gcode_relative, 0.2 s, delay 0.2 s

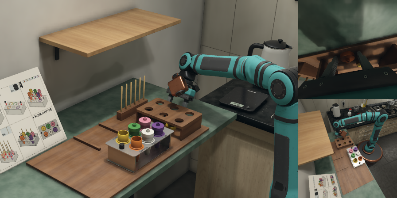R 657 70 920, -15 48 -87, -96 -29 0, 59. Camera -778 1282 1885, 72 -54 -43, -58 -81 4

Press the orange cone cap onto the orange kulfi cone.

G91 G1 X0.0 Y0.0 Z0.0 A0.0 B0.0 C0.0 S34.4
